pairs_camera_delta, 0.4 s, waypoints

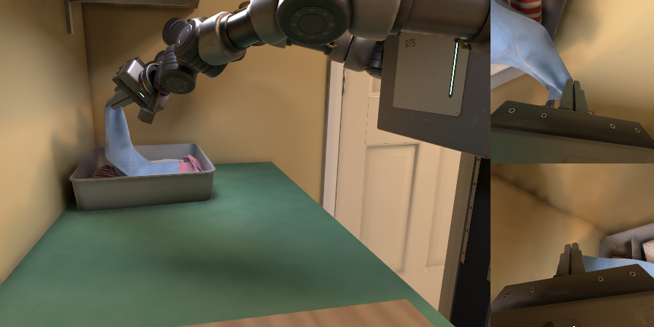R -357 -212 1021, -82 17 54, 52 60 61, 2. L -298 -140 812, -81 21 54, -55 -59 -59, 2. Base. Camera 301, 0 -97 -24

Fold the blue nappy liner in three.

R: position x=+29 y=+10 z=+7 rotation rx=-1.9 ry=+3.4 rz=-7.4 grip=-1 | L: position x=+27 y=+7 z=+6 rotation rx=-1.0 ry=+3.1 rz=-5.2 grip=-2 | base forward=+0 left=+0 turn_left=+0.0
